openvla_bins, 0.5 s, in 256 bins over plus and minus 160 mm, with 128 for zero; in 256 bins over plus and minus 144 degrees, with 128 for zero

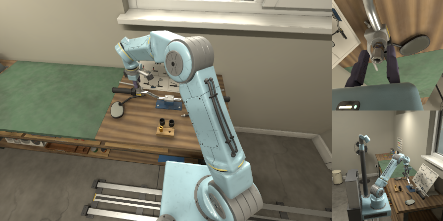R -158 -134 702, 0 58 81, -18 80 -58, 35. Base. Camera 647, 0 -58 -81

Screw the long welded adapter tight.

137 123 132 128 99 87 123 128 128 128
